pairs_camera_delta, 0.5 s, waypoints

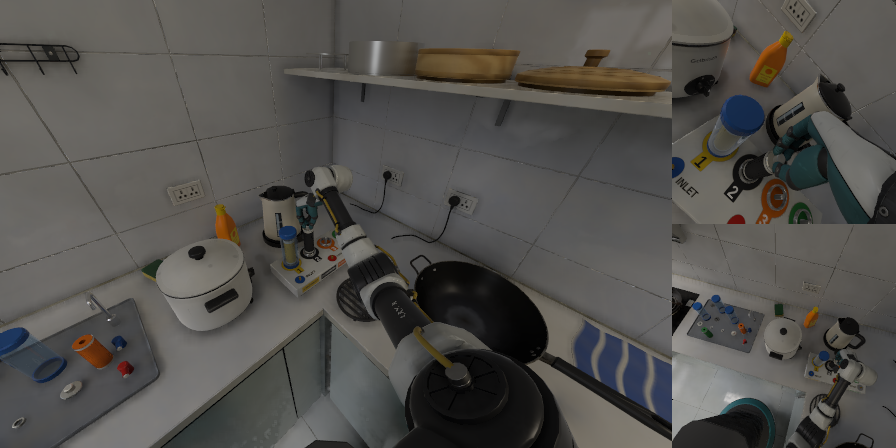R -98 2 822, -2 81 58, -85 -32 42, 7, tips 15 35 124, 23 57 126, 6 58 125, -10 43 56, -22 42 51. Base. Head -45 34. Camera 1465, 2 -81 -58

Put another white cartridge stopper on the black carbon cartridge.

position x=+0 y=-3 z=-2 grip=+7 thumb thumb_x=+0 thumb_y=-5 thumb_z=+0 index index_x=+0 index_y=+5 index_z=+0 middle middle_x=+0 middle_y=+4 middle_z=+0 ring ring_x=+0 ring_y=-1 ring_z=+0 little little_x=+0 little_y=+0 little_z=+0 | base forward=+0 left=+0 turn_left=+0.0 | head pan=+0.1 tilt=+0.0
